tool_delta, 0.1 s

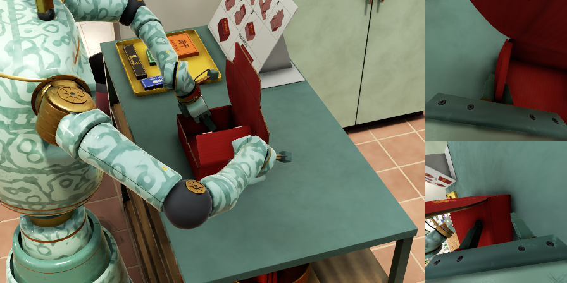R 56 1143 1334, -10 70 70, 30 70 -65, 62. L -26 1202 1576, 43 90 11, 27 -1 -96, 9. Base. Camera 1228, -1 63 78, 100 2 0

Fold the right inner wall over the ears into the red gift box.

R498486527473505495494 L497499506500501500492 B500500500
